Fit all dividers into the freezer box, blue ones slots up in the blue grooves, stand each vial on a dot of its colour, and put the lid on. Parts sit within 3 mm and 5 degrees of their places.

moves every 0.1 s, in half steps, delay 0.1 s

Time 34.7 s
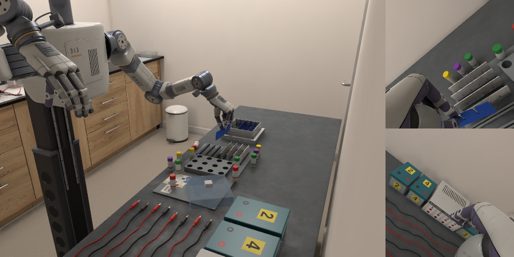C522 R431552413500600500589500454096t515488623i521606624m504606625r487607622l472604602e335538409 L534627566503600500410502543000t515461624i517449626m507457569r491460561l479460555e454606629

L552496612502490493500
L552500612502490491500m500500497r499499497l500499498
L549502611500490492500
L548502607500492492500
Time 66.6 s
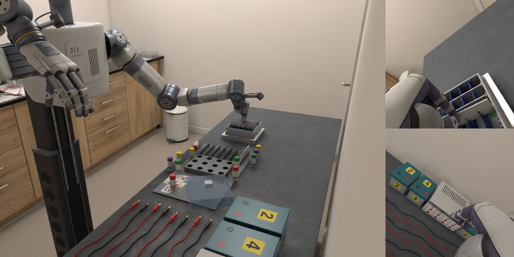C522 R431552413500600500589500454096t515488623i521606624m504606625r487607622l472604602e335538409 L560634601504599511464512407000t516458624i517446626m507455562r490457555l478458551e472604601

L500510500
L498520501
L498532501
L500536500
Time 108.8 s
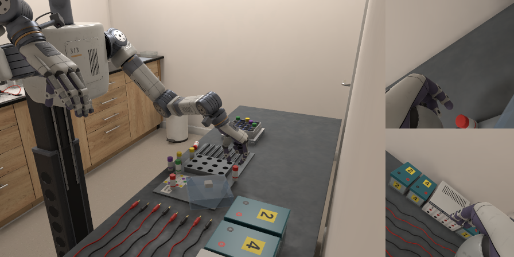C522 R431552413500600500589500454096t515488623i521606624m504606625r487607622l472604602e335538409 L538634500500600500405500530017t515476624i515430625m507457574r490460566l478461559e472605577

L502526499t500497500r500500501e502500508
L500514500t500498501i500502501r500500501e505496509
L500502500t500497500i500503500
L500482500t500496500i500504500
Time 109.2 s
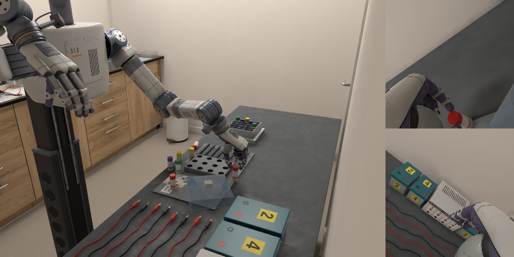C522 R431552413500600500589500454096t515488623i521606624m504606625r487607622l472604602e335538409 L538640500500600500405500531011t515471624i515434625m506457574r490460566l479461559e471605578

L500460500t500496500i500505500
L505428509t500499500i500501500
L508408523t500495498i500506498m500499499r500500499l500500499
L521412552t501490497i501510497m501500497r500500497l500500498
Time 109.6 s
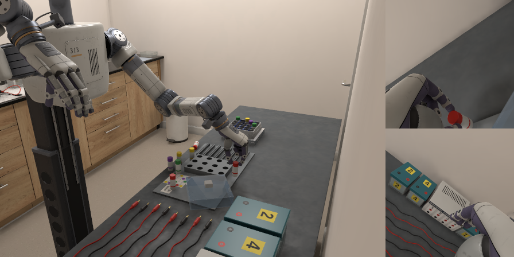C522 R431552413500600500589500454096t515488623i521606624m504606625r487607622l472604602e335538409 L538634501500600500405500531008t515470625i515436626m506457574r490460566l479461559e473604578

L533432580500500500500t501488496i502512496l501500497
L541460603m500500497r500500497
L543480610t501487496i502512496m500500497r500500497l501499497e511492584
L544494614t501488497m500500497e506492588
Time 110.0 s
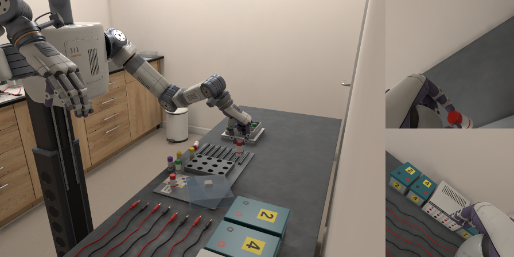C522 R431552413500600500589500454096t515488623i521606624m504606625r487607622l472604602e335538409 L543620514500600500405500530006t515469624i516438625m507457571r490460563l479461557e477601587

L546498614m500500497r500500497l500500498e501490585
L544500614m500500497r500500497l500500498e496488582
L546500614499500498500
L544500614m500500497r500499497l500499498
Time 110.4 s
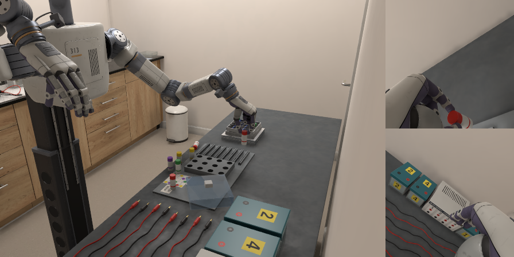C522 R431552413500600500589500454096t515488623i521606624m504606625r487607622l472604602e335538409 L551619536500600500405500531006t515469624i516438625m507456567r490460560l479461554e477599603

L547500616
L544500614
L546500614m500499498r500499499l500499499
L544500612
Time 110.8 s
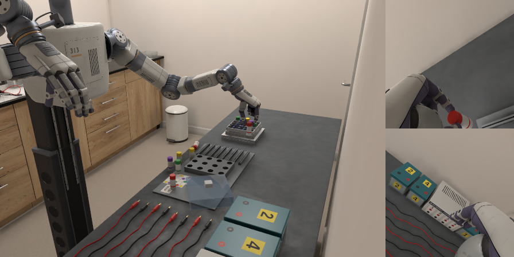C522 R431552413500600500589500454096t515488623i521606624m504606625r487607622l472604602e335538409 L560619558501600500405501531006t515469624i516438625m507456565r490459557l479460552e476596616

L544500614
L544500612499498498500r499499499l500499499
L546500614
L546500614
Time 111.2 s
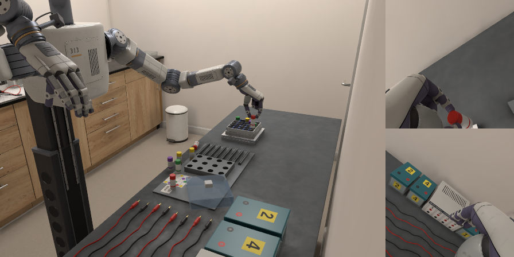C522 R431552413500600500589500454096t515488623i521606624m504606625r487607622l472604602e335538409 L568619579501600499405501530007t515469624i516438625m507455563r490458556l478459551e474591626

L544502612
L539504601
L535504588
L526508563
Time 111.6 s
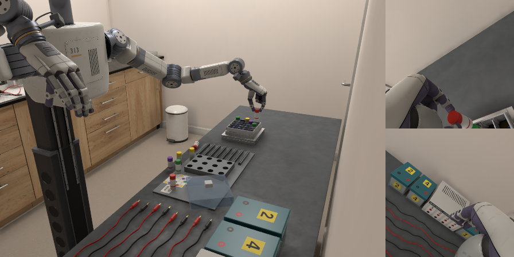C522 R431552413500600500589500454096t515488623i521606624m504606625r487607622l472604602e335538409 L576620600502600499405502530007t515469624i516438625m507455563r490458556l478458551e475586631

L518510541
L507508519
L502504508
hold
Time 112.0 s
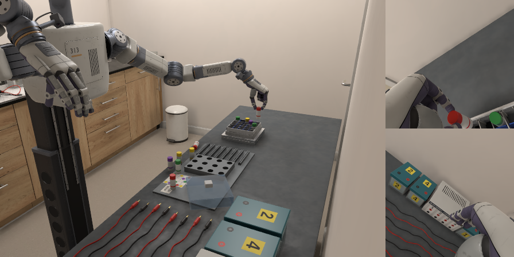C522 R431552413500600500589500454096t515488623i521606624m504606625r487607622l472604602e335538409 L580621610502600499405502530007t515469624i516438625m507455563r490458556l478458551e476584632

hold
L500514500499500502500
L501530502497502505500
L500548500
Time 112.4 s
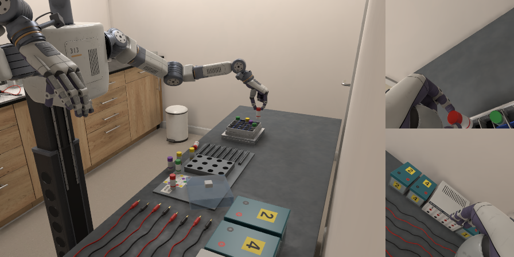C522 R431552413500600500589500454096t515488623i521606624m504606625r487607622l472604602e335538409 L579623610501600499405501530007t515469624i516438625m507455563r490458556l478458551e476584632

L500554500
L498556501
L498554501
L500542500
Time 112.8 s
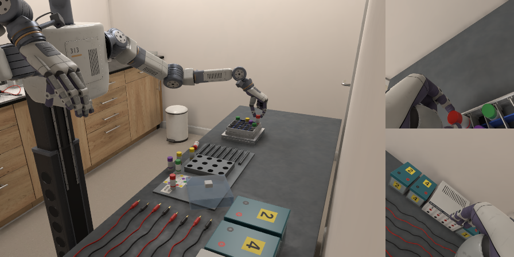C522 R431552413500600500589500454096t515488623i521606624m504606625r487607622l472604602e335538409 L579633610500600498405500531007t515469624i516438625m507455563r490458556l478458551e476586629

L500528500
L500512500
hold
hold
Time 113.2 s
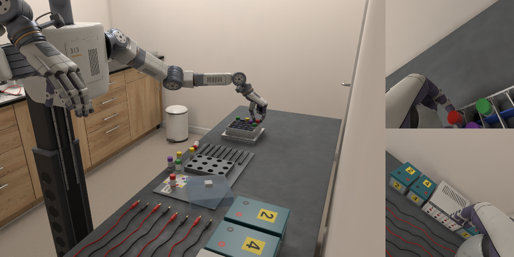C522 R431552413500600500589500454096t515488623i521606624m504606625r487607622l472604602e335538409 L579638610500600498405500531007t515469624i516438625m507455563r490458556l478458551e476588628

hold
L502502499t501494498i501506498
Lt500499500i500501500
L500500500t500502500i500498500
L500494500t500504500i500496500
L500480500
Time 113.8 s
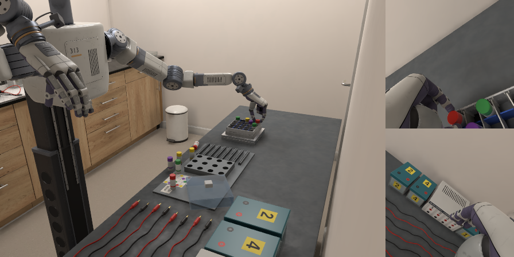C522 R431552413500600500589500454096t515488623i521606624m504606625r487607622l472604602e335538409 L579638610500600498405500531009t515470624i515436625m507455563r490458556l478458551e476588628

L497462497t501500500i500500499
L476446480t500504500i500497500m500501505r500500503l500502503
L452442461m500502507r500501503l500501503
L428458441i500496501m500501509r500502507l501502506
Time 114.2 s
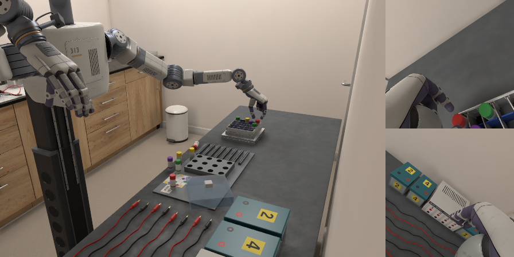C522 R431552413500600500589500454096t515488623i521606624m504606625r487607622l472604602e335538409 L578632609500600498405500531012t515472624i516434624m507456564r490458556l478458551e475587630

L416482428r500500505l501501503
L408498422m500500502r500500503l501502504
L407500420m499500502r500500502l501501503
L407500420501500502500r500500502
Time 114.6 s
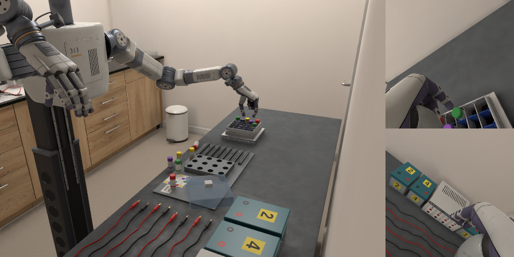C522 R431552413500600500589500454096t515488623i521606624m504606625r487607622l472604602e335538409 L564626596500600498405501530017t515476624i516430625m507457572r490459563l478461556e466591637

L407500420r500500502
L407500420m500499501r500500502l500500501
L408500422i499500500
L408502422
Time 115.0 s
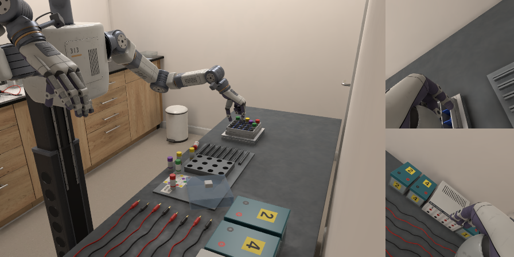C522 R431552413500600500589500454096t515488623i521606624m504606625r487607622l472604602e335538409 L546626581500600499405500530018t515476624i516430625m506457574r490459565l479461559e459596639

L408502422
L408500422500500500500
L408500422
L407500420
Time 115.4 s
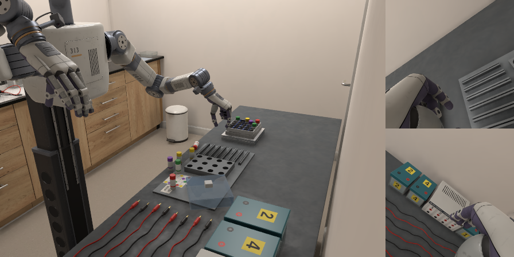C522 R431552413500600500589500454096t515488623i521606624m504606625r487607622l472604602e335538409 L529626566500600499405500530018t515476624i515430626m506457574r490459566l478461559e454601636

L407500420
L407500420502500501500
L410502423
L423516432
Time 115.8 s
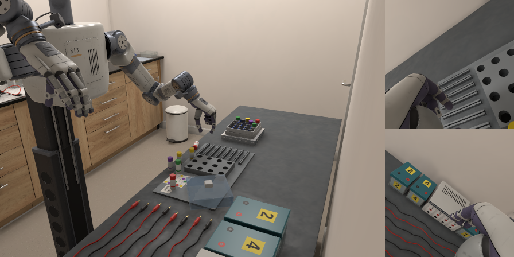C522 R431552413500600500589500454096t515488623i521606624m504606625r487607622l472604602e335538409 L511626551500600499405500530018t515476624i515430626m506457574r490459566l478461559e451608628

L437530447
L462538467
L482534486
L495522497
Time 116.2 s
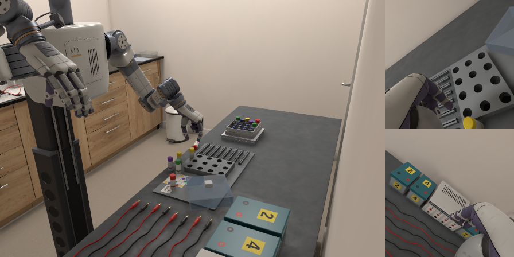C522 R431552413500600500589500454096t515488623i521606624m504606625r487607622l472604602e335538409 L499630540500600500405500530018t515476624i515430626m506457574r490459566l478461559e448614620

L500510500
hold
hold
hold
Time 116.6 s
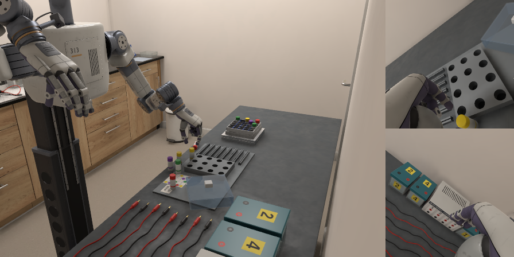C522 R431552413500600500589500454096t515488623i521606624m504606625r487607622l472604602e335538409 L498633540500600500405500530018t515476624i515430626m506457574r490459566l478461559e446615620

L500520500t500498500i500504500e496498509
L500540500t501493499i501508498m500500498r500500498l500499498
L500544500t500496500i500506500m500500501r500501500l501500500
L500528500t500497500i500504500m500500501r500500501
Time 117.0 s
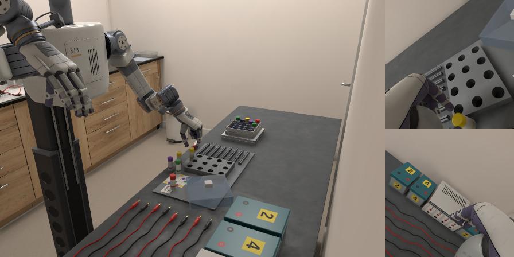C522 R431552413500600500589500454096t515488623i521606624m504606625r487607622l472604602e335538409 L498638540500600500405500530012t515473624i516435625m506456573r490459565l478461559e446614621

L500512500t500498501i500502501
L500502500i501505500
L500482500t500496500
L502460501t500498499i500503499
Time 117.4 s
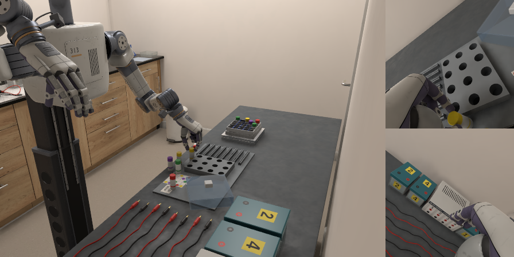C522 R431552413500600500589500454096t515488623i521606624m504606625r487607622l472604602e335538409 L498640540500600500405500530009t515471625i516437626m506457574r490460566l479461560e444615622

L510428506t500492498i500506498m500500498r500500498l500499499
L523408514t501488496i501511496m500500497r500500497l500500497
L548412532499500498500t501487496i502512496l501500497
L574430550t501487496i502513496m500500497r500500497l501500497
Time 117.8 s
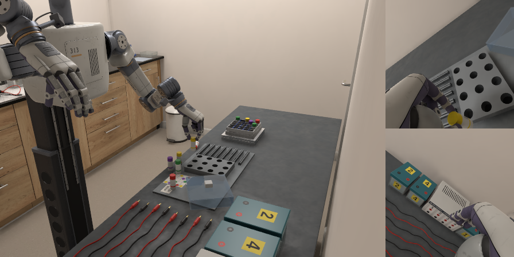C522 R431552413500600500589500454096t515488623i521606624m504606625r487607622l472604602e335538409 L501627541500600500405500530007t515470624i515439625m506456572r490459564l479461558e449613620

L592460564m500500497r500500497l501499497
L602480569m500500497
L605494571m500500497r500500497l500500498
L605498571m500500497l500500498
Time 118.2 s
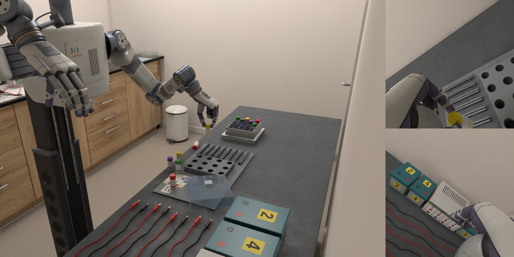C522 R431552413500600500589500454096t515488623i521606624m504606625r487607622l472604602e335538409 L518619553500600500405500530007t515469624i515439625m506456569r490460561l479460555e456607625

L602498569499500498500
L602500569m500500497r500499497l500499498
L605500571
L605500571
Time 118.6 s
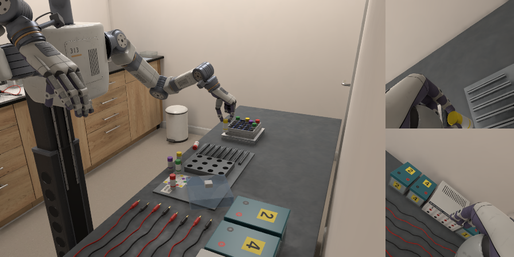C522 R431552413500600500589500454096t515488623i521606624m504606625r487607622l472604602e335538409 L538619567501600500405501530007t515469624i515439625m506456566r490459558l479460552e460601631

L602500569m500499498r500499499l500499499
L602500569
L592504564499500498500
L582506556m500500499r499499499
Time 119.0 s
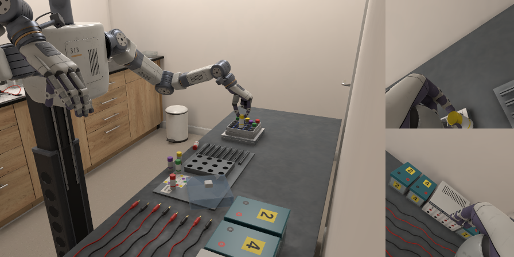C522 R431552413500600500589500454096t515488623i521606624m504606625r487607622l472604602e335538409 L557619580500600499405501530008t515469624i515439625m506455564r490458557l478459551e466595631

L559510540
L538510525501500498500
L517508510
hold
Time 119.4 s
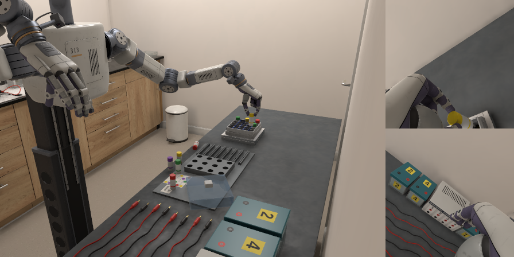C522 R431552413500600500589500454096t515488623i521606624m504606625r487607622l472604602e335538409 L567621587501600499405501531007t515469624i515439625m506455563r490458556l478459551e471592630

L500500500
hold
hold
L500512500498500499500
L500528500
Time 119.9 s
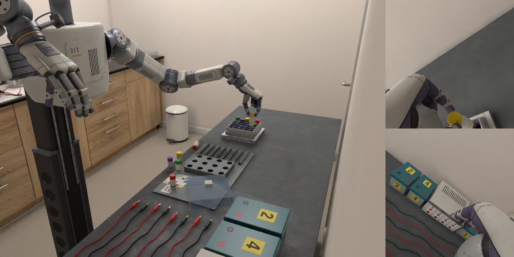C522 R431552413500600500589500454096t515488623i521606624m504606625r487607622l472604602e335538409 L568621587502600500405502530007t515469624i515439625m506455563r490458556l478459551e471592629

L498546499498500501500
L499554498
L499558498
L500554500
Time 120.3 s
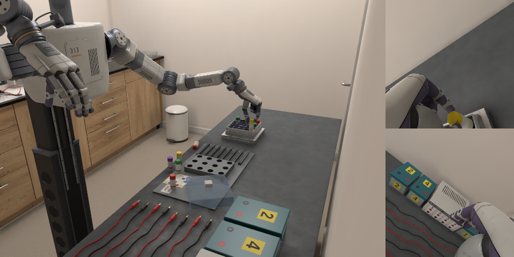C522 R431552413500600500589500454096t515488623i521606624m504606625r487607622l472604602e335538409 L568630587502600498405502530007t515469624i515439625m506455563r490458556l478459551e470594629

L500542500
L500528500
L500514500
hold
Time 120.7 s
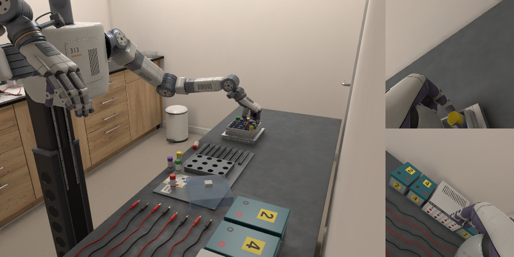C522 R431552413500600500589500454096t515488623i521606624m504606625r487607622l472604602e335538409 L568637587502600498405502530007t515469624i515439625m506455563r490458556l478459551e468597627

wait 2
L500500500t500494498i501506498
L500502500t500501500i500501500
L500500500t500502500i500498500
L500494500t500504500i500496500
L497476497
L491460490t500499500i499500500
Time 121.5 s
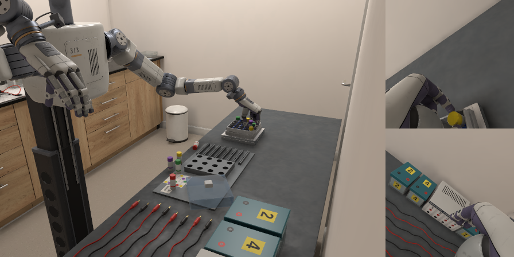C522 R431552413500600500589500454096t515488623i521606624m504606625r487607622l472604602e335538409 L568637587502600498405502530011t515472624i515436625m506455563r490458556l478459551e468597627

L467456463t500502500i500495500m500501505r500500503l500500503
L443464435t500502500m500501504r500501504l500501503
L422476414t500503500i500496500m500501508r500502507l501502506
L418488407m500500504r500501504l500501504
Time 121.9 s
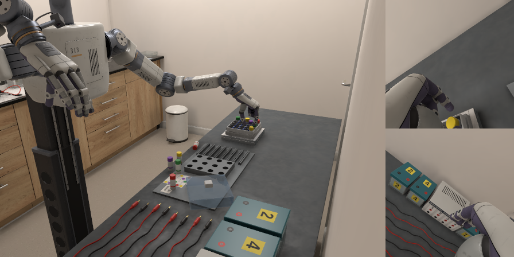C522 R431552413500600500589500454096t515488623i521606624m504606625r487607622l472604602e335538409 L562630581502600498405503530015t515474624i515432625m507456566r490458558l478459553e467597628

L416496405501500502500r500500504l500500503
L415500403m500500502r500500502l500500502
L415502403r500500502
L415502403501500502500m500500502r500500502
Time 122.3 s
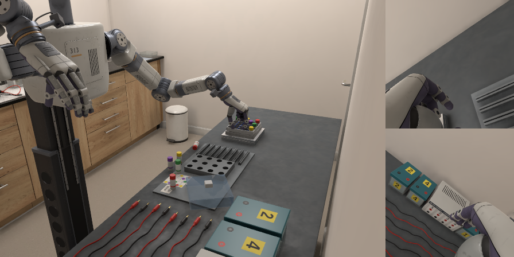C522 R431552413500600500589500454096t515488623i521606624m504606625r487607622l472604602e335538409 L547628563502600499405502530017t515476624i515430625m507456570r490459564l478460557e463603625

L415500403m500500502l501500501e490528455
L415500403m500500502r500501501
L414500401m500500502
L417500403l500501501
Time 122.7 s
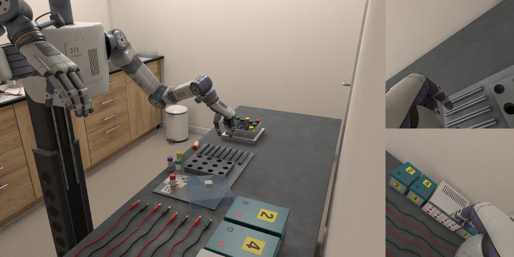C522 R431552413500600500589500454096t515488623i521606624m504606625r487607622l472604602e335538409 L531629545502600499405502530017t515476624i515430625m507457573r490459566l479460559e460609616

L417500405
L416500405501500502500
L416500405
L415500403
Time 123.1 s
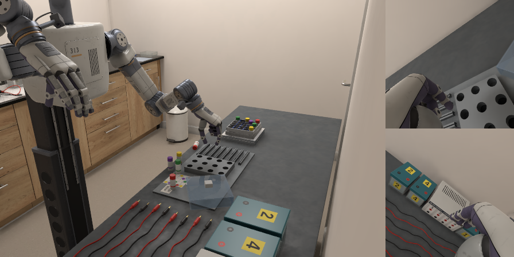C522 R431552413500600500589500454096t515488623i521606624m504606625r487607622l472604602e335538409 L515629527501600499405501530017t515476624i515430625m507457574r490460566l478461560e457614603

L415500403e484514419
L416500405e496504426
L416502405e505496428
L416504407e496496424
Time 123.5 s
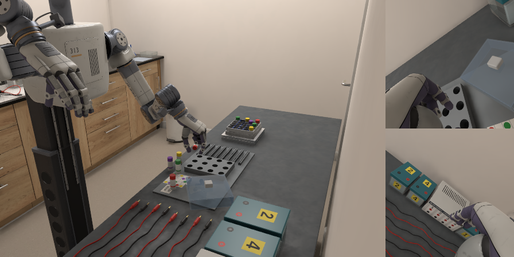C522 R431552413500600500589500454096t515488623i521606624m504606625r487607622l472604602e335538409 L499629508501600499405501530017t515476624i515430625m507457574r490460566l478461560e455617588

L422510414502500501500e481500424
L434514425e473502433
L454520446
L472522468
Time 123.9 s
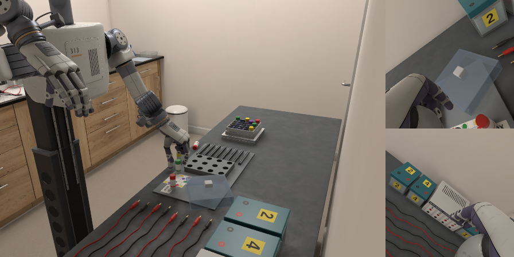C522 R431552413500600500589500454096t515488623i521606624m504606625r487607622l472604602e335538409 L484630491500600500405500530017t515476624i515430625m507457574r490460566l478461560e452617574

L488516487
hold
hold
hold
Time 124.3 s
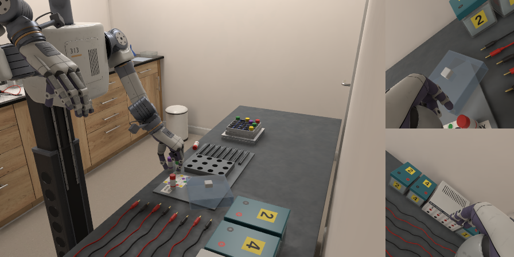C522 R431552413500600500589500454096t515488623i521606624m504606625r487607622l472604602e335538409 L481633487500600500405500530017t515476624i515430625m507457574r490460566l478461560e450617571

hold
L500524500t500498500i500503499
L502544499t501494499i501507498m500500498r500499498l501499498
L502548501t500496500i500505500m499500500r500499500l501500500
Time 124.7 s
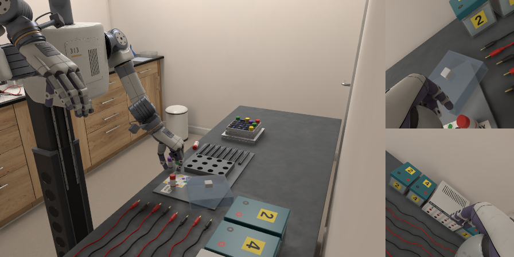C522 R431552413500600500589500454096t515488623i521606624m504606625r487607622l472604602e335538409 L481634487500600500405500530017t515475624i515431625m507457574r490460566l478461560e450618571

L502530501i500502501r500500501
L500514500t499499501i499501501l500500501
L500502500t500498500i500504500
L500482500t500497500i500505500
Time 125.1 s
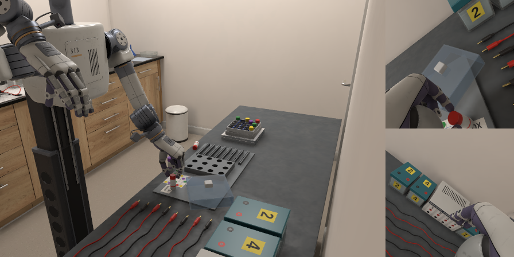C522 R431552413500600500589500454096t515488623i521606624m504606625r487607622l472604602e335538409 L481641487500600500405500530011t515471624i515435626m506457574r490460566l479461560e448619574

L501458502t500496500i500505500
L506428507t500497500i500503499
L514408519t501493498i501507497m500500498r500500498l500500498e532482489
L532410547t501489496i502511496m501500497r500500497l501500497
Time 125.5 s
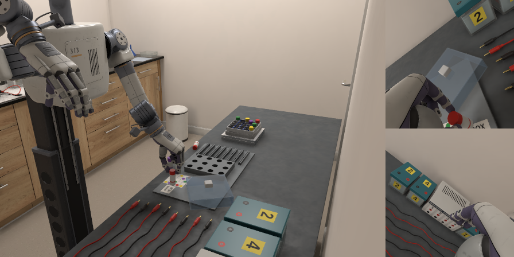C522 R431552413500600500589500454096t515488623i521606624m504606625r487607622l472604602e335538409 L481634488500600500405500530008t515470625i515437626m506457574r490460566l479461560e450618572

L548432574500500500500t501488496
L559462594i502511497m500500497r500500497l501499497
L564480603m500500497r500500497
L567492606m500500497l501500498
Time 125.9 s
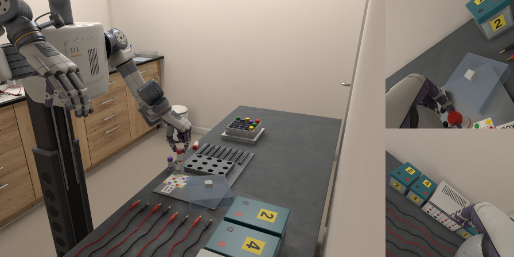C522 R431552413500600500589500454096t515488623i521606624m504606625r487607622l472604602e335538409 L489620500500600500405500530007t515469624i516438625m507457571r490460563l479461557e456615578

L568498604m500500497r500500497l500500498e520492600
L568500604
L566502604m500500497r500499497l500500498
L566500604499500498500
